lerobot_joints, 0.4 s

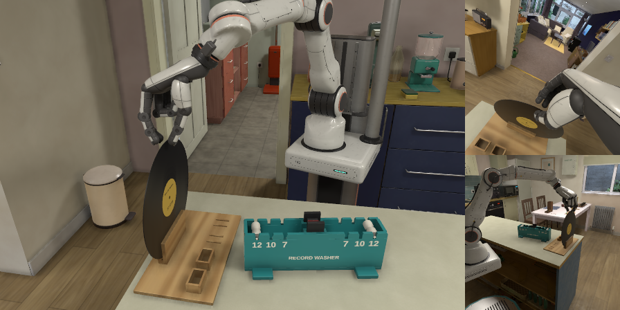R joints 6 23 72 -56 72 60, 761 -178 1170, 21 1 -98, 32 -95 6, 17, tips 21 47 177, 34 85 178, 9 85 178, -14 57 94, -30 55 84. Torso joints 511. Base. Camera 1361 368 1491, -78 -47 -43, -51 86 -2
{"j1.pos": 6.0, "j2.pos": 23.3, "j3.pos": 71.7, "j4.pos": -56.5, "j5.pos": 72.5, "j6.pos": 60.1, "grip.pos": 12, "thumb_x.pos": 21.1, "thumb_y.pos": 47.3, "thumb_z.pos": 176.6, "index_x.pos": 33.9, "index_y.pos": 85.3, "index_z.pos": 178.3, "middle_x.pos": 8.9, "middle_y.pos": 85.3, "middle_z.pos": 177.9, "ring_x.pos": -14.3, "ring_y.pos": 56.8, "ring_z.pos": 93.7, "little_x.pos": -30.3, "little_y.pos": 55.4, "little_z.pos": 84.3, "t1.pos": 511.3, "forward.pos": 0.0, "left.pos": 0.0, "turn_left.pos": 0.0}

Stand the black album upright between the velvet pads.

{"j1.pos": 6.0, "j2.pos": 23.2, "j3.pos": 75.0, "j4.pos": -56.5, "j5.pos": 69.4, "j6.pos": 63.3, "grip.pos": 5, "thumb_x.pos": 21.1, "thumb_y.pos": 53.3, "thumb_z.pos": 176.6, "index_x.pos": 33.9, "index_y.pos": 79.3, "index_z.pos": 178.3, "middle_x.pos": 8.9, "middle_y.pos": 80.3, "middle_z.pos": 177.9, "ring_x.pos": -14.3, "ring_y.pos": 56.8, "ring_z.pos": 93.8, "little_x.pos": -30.0, "little_y.pos": 55.5, "little_z.pos": 84.5, "t1.pos": 511.3, "forward.pos": 0.1, "left.pos": 0.0, "turn_left.pos": 0.0}
